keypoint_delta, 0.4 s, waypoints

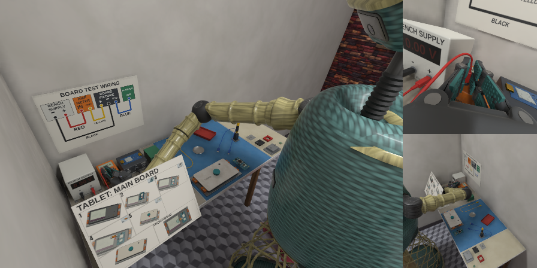R -433 773 714, -84 8 54, 54 0 84, 11. Base. Camera 853, 3 59 81, 100 -4 0

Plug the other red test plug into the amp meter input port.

R500511500506503509494503491 B500500500
